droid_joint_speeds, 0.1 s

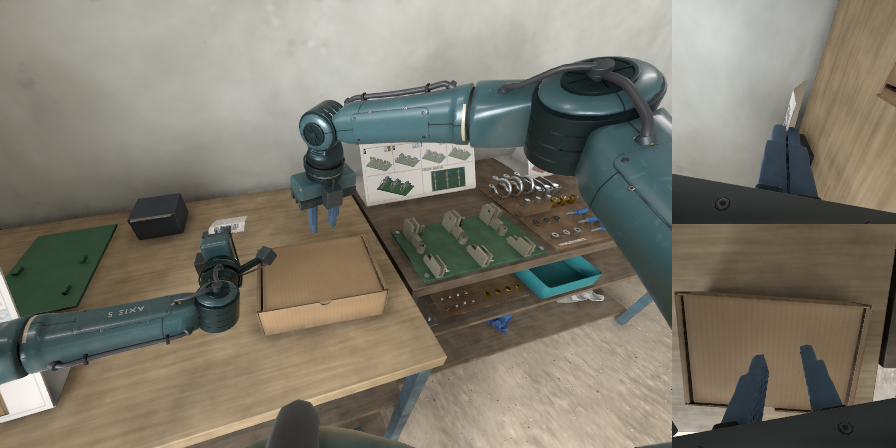R joints 106 11 -113 71 108 -71 34, 556 -36 180, 11 3 -99, 37 -93 1, 31. L joints 62 39 -93 106 -23 -79 13, 587 170 147, 98 15 -13, -12 -3 -99, 0. Torso joints 419. Base. Camera 114 -10 538, 77 -9 -63, -12 -99 0

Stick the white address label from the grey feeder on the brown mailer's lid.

[0.07, -0.07, -0.14, -0.06, -0.01, 0.12, 0.68, 0.72, -0.07, -0.44, -0.03, 0.22, 0.06, -0.53, -0.24, 1.00, 0.008, 0.000, 0.000, 0.00]
